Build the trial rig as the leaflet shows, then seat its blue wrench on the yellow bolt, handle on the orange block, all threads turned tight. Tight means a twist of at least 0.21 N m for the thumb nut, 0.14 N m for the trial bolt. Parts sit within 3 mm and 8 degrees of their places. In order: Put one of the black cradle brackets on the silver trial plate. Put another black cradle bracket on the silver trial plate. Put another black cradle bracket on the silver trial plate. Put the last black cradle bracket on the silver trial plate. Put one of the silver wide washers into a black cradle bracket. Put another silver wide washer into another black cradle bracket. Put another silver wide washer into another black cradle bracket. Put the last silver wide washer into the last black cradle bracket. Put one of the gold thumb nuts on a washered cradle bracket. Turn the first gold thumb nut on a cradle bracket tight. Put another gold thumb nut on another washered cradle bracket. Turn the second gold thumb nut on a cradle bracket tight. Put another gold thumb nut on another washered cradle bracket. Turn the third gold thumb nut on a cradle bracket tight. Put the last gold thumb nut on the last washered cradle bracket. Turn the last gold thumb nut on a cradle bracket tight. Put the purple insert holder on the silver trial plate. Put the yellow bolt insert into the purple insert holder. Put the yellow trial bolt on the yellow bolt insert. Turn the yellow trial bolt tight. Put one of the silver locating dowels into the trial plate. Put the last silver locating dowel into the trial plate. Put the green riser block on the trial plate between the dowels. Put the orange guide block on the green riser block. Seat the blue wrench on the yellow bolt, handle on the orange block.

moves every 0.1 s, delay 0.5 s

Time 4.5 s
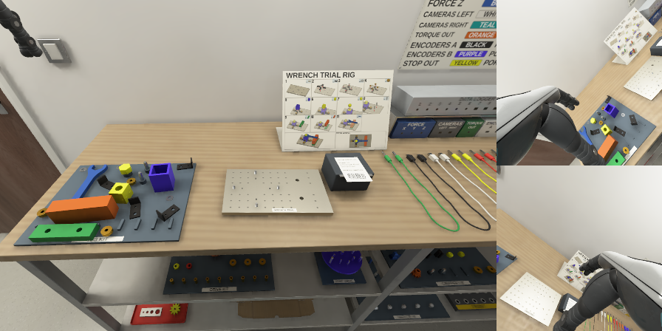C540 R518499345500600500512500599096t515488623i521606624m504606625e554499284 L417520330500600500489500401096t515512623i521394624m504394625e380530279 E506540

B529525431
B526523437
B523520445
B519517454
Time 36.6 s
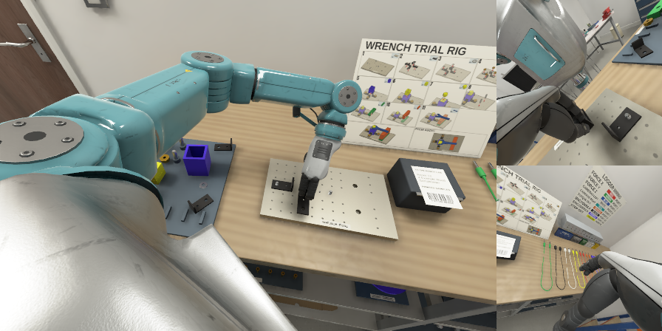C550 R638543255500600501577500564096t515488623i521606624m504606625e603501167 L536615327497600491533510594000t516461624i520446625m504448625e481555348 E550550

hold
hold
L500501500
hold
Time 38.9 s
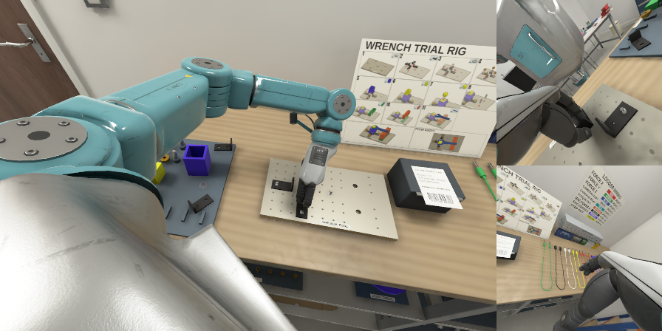C550 R638543255500600501577500564096t515488623i521606624m504606625e603501167 L535619327499599490533510594016t515469624i521438625m504438626e481558347 E550550

L500489500t500502500i501498500m500498499
L497479500
L485475499500503500500m500498500
L470477497500506500500
L455486496500510501500e464489507
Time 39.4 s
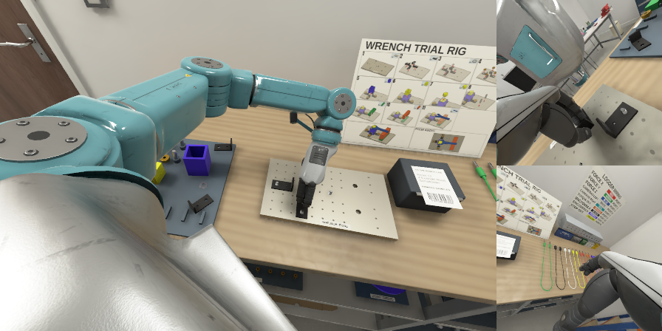C550 R638543255500600501577500564096t515488623i521606624m504606625e603501167 L535619327499599490533510594016t515469624i521438625m504438626e481557347 E550550

L445495495500512501500e458491505
L441499495500513501500e454492503
L439500495499513501500
L439500495499513501500
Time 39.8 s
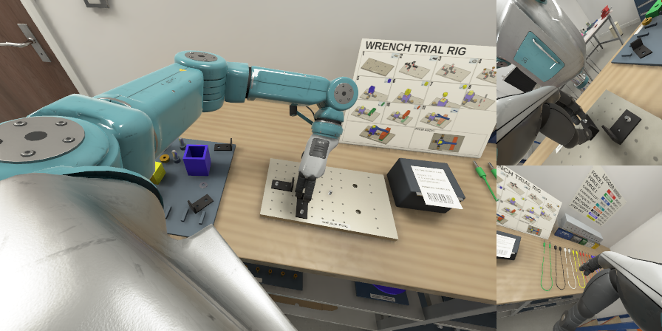C550 R638543255500600501577500564096t515488623i521606624m504606625e603501167 L531611327499600490536510593020t515471624i522436625m504436625e474553350 E550550

L439501495500513501500
L439501494500513501500
L440500494500513502500
L446500495500512502500
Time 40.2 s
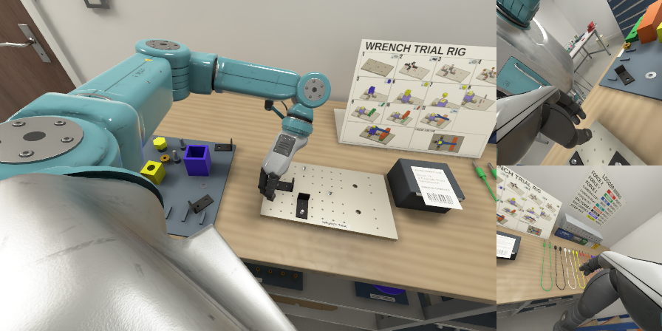C550 R638544255500600501577500564096t515488623i521606624m504606625e603501167 L508608325497600491551509585020t515471624i522436625m504435625e455550351 E550550

L455502496500510501500
L472507498500506501500
L488512499500503501500
L497510500
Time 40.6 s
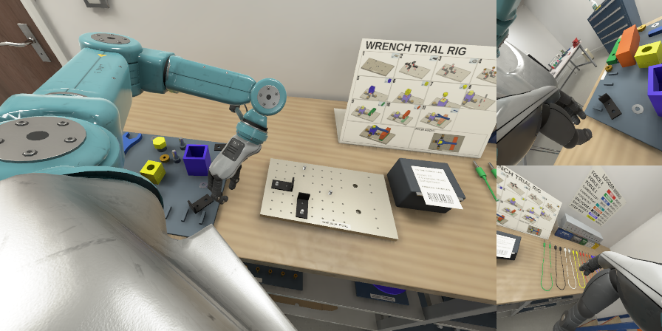C550 R638543255500600501577500564096t515488623i521606624m504606625e603501167 L482608323495600492566509574020t515471624i522436625m504435625e434546346 E550550

hold
hold
hold
L500506499
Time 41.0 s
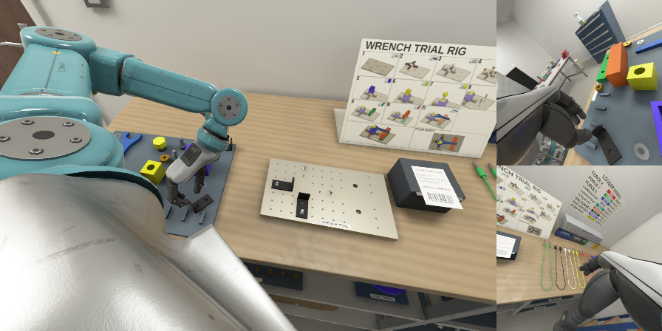C550 R638543255500600501577500564096t515488623i521606624m504606625e603501167 L466610321493600493575509566020t515471624i522436625m504435625e425544342 E550550

L500512499
L500515499
L500516499
L500514500
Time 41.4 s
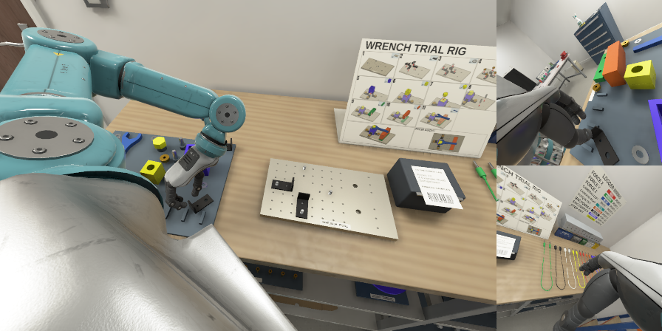C550 R638543255500600501577500564096t515488623i521606624m504606625e603501167 L466612321493600493575510565020t515471624i522436625m504435625e425544342 E550550

L500511500
L500506500
hold
hold
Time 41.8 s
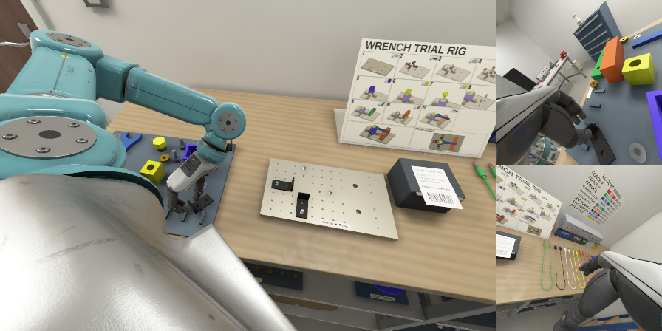C550 R638543255500600501577500564096t515488623i521606624m504606625e603501167 L466618321492599493575510565020t515471624i522436625m504435625e427546343 E550550

Lt500497500i500502500m500503500
Lt500495500i500504500m500505500
Lm500505500
Lt500496500i500504500m500505500
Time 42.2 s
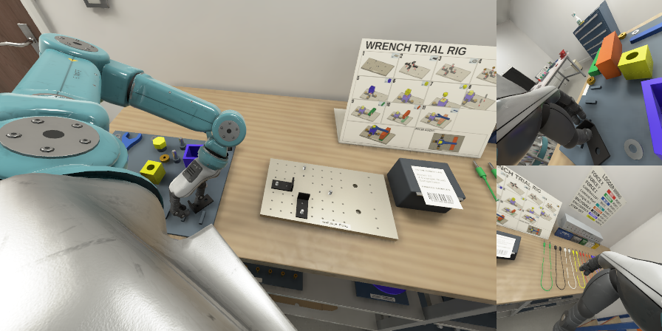C550 R638543255500600501577500564096t515488623i521606624m504606625e603501167 L466621321493600493575510565020t515471624i522436625m504435625e427547343 E550550

Lt500496500i500504500m500505500
Li500504500m500505500
Lt500496500i500505500m500506500
Lt500496500i500505500m500506500
Lt500496500i500505500
Lt500498499i499502499m501502499
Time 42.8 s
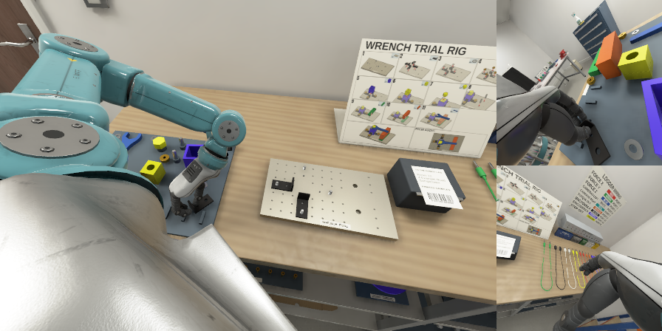C550 R638543255500600501577500564096t515488623i521606624m504606625e603501167 L466621321493600493575510565010t515465624i522440625m504441625e427547343 E550550

Lt500492497i499505498m501503498
Lt501486494i499508496m501505497
Lt501484494i499509496m500505497
Li499509496m500506497
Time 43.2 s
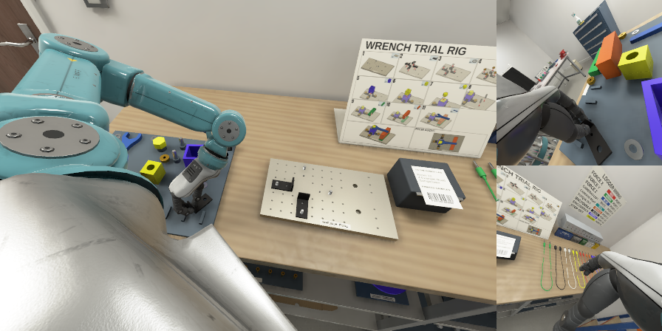C550 R638543255500600501577500564096t515488623i521606624m504606625e603501167 L466621321493600493575510565002t516463625i522445626m504447626e427547343 E550550

hold
hold
Lt502485495
hold
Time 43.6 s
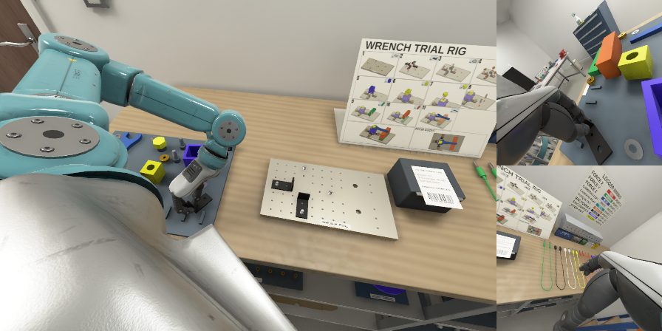C550 R638543255500600501577500564096t515488623i521606624m504606625e603501167 L466621321493600493575510565000t516462624i521446625m504448626e427547343 E550550

hold
hold
Lt501485494
hold
hold
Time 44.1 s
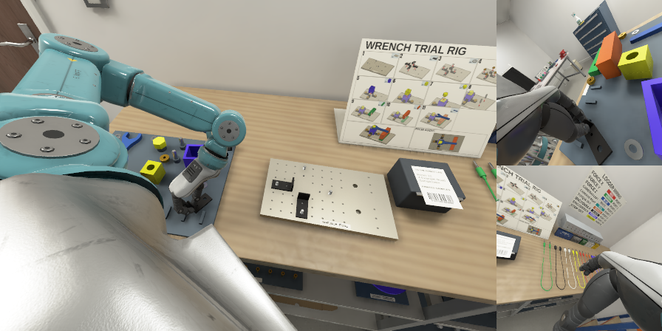C550 R638543255500600501577500564096t515488623i521606624m504606625e603501167 L466621321493600493575510565000t516461624i521446625m504448625e427547343 E550550

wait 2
L500488500
L503475501
L514468504500497500500
L528469509500494500500e515496508
L546480515500491501500e533502515
L559492518500488501500e549506518
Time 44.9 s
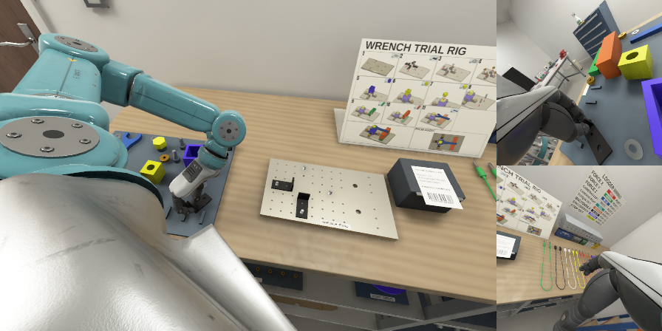C550 R638543255500600501577500564096t515488623i521606624m504606625e603501167 L466619321493600493575510565000t516461624i521446625m504448626e427547343 E550550

L565499519499486500500
L565500520500486499500
L565501520500487499500
L565501520501487499500
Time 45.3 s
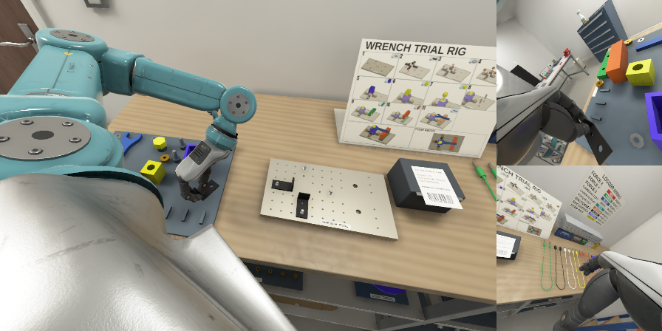C550 R638544255500600501577500564096t515488623i521606624m504606625e603501167 L477608325493600493570510571000t516461624i521446625m504448626e433546346 E550550

L566501520501486500500
L565501520501486499500e557502494
L558506517500488499500e554502490
L547511514501490499500
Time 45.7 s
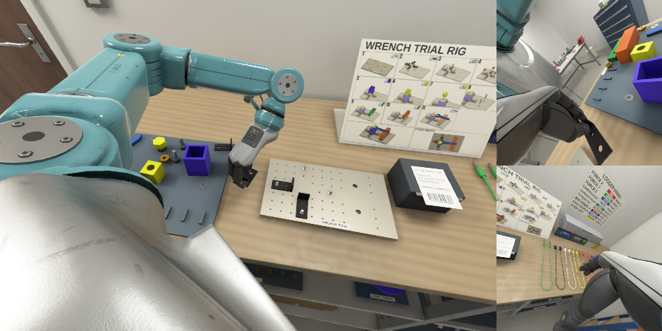C550 R638544255500600501577500564096t515488623i521606624m504606625e603501167 L505607333494599491554511583000t516461624i521446625m504448626e456550351 E550550

L528518509501494500500
L511520504
L502514501
L500505501501500499500
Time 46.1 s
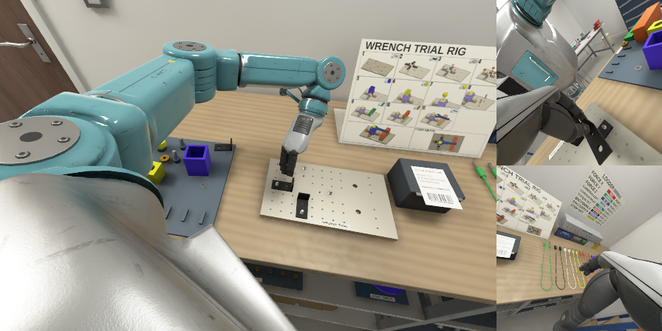C550 R638544255500600501577500564096t515488623i521606624m504606625e603501167 L531608341496599489537511592000t516461624i521446625m504448626e480552349 E550550

hold
hold
hold
hold
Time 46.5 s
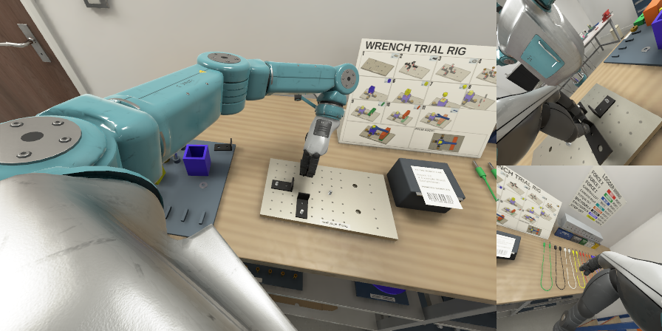C550 R638543255500600501577500564096t515488623i521606624m504606625e603501167 L539614343496599490532511594000t516461624i521446625m504448626e489555345 E550550

hold
L499504500501500499500
L499507500501500498500
L499508500
L500507500
L501507500
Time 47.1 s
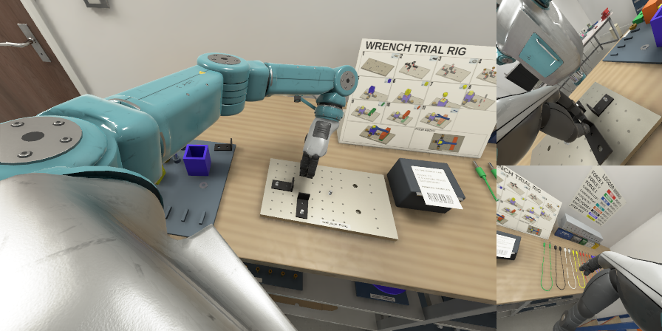C550 R638543255500600501577500564096t515488623i521606624m504606625e603501167 L539615343497599490532510594000t516461624i521446625m504448626e489555345 E550550

L500507500
hold
hold
hold
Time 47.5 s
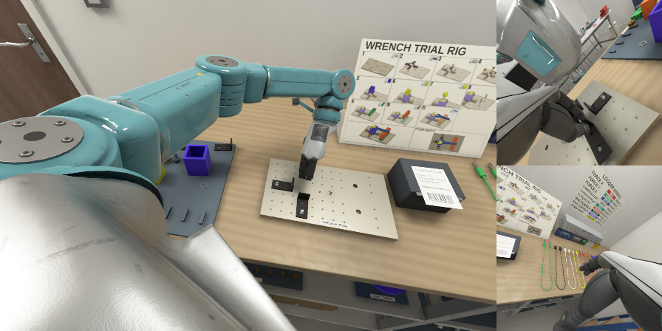C550 R638543255500600501577500564096t515488623i521606624m504606625e603501167 L539618343499600491533509594000t516461624i521446625m504448626e488556345 E550550

Lt501492497i500505498m500503498
Lt500501500i500501500m500501500
Li500499500m500499500
Lt500501500i500498500m500498500
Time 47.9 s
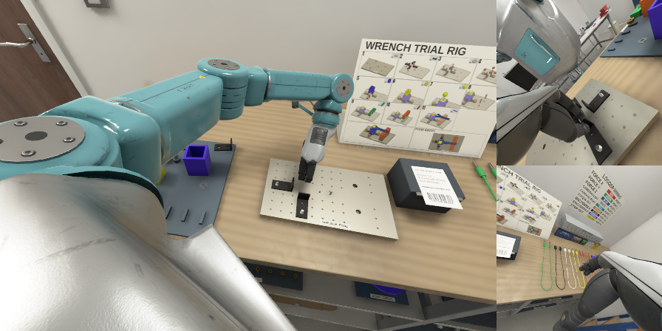C550 R638543255500600501577500564096t515488623i521606624m504606625e603501167 L539619343499600491533509594000t516461624i521446625m504448625e488557345 E550550

Lt500501500i500498500m500497500
Lt500502500i500497500m500497500
Lt500507500i500494500m500491500
Lt500506500
Lt500504500
Lm500498500
Li500499500
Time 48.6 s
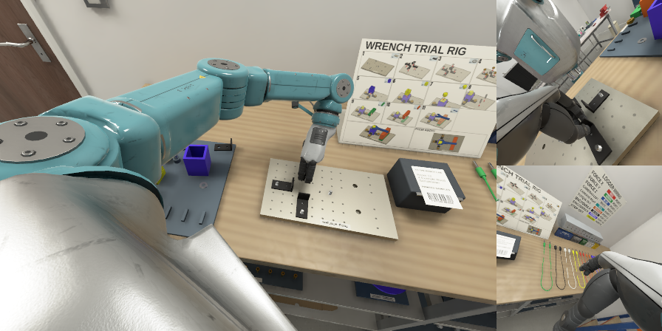C550 R638543255500600501577500564096t515488623i521606624m504606625e603501167 L539619343498600491533509594005t515464624i521443625m504445626e488557345 E550550

hold
L500499500
hold
L500499500
